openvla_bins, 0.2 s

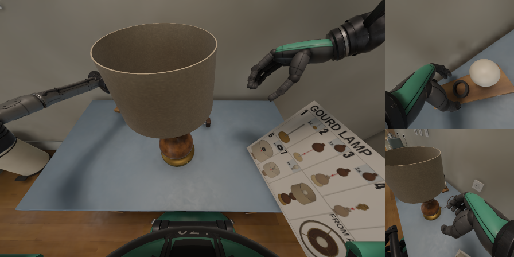R 177 -100 328, -47 76 45, -57 -65 50, 47, tips 15 16 124, 21 78 125, 4 78 125, -13 78 122, -27 80 110. L -330 -148 704, 0 60 80, 0 80 -60, 73, tips 15 -3 124, 24 -90 125, 7 -91 125, -10 -40 66, -21 -39 60. Base. Head 0 45. Camera 550, 0 -60 -80

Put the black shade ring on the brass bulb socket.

128 128 128 128 128 128 126 128 128 128 128 128 128 128 128 128 128 128 128 128 128 128 131 133 134 128 128 128 165 128 127 128 128 129 128 128 129 128 128 128 128 128 128 128 128 128 128 128 128
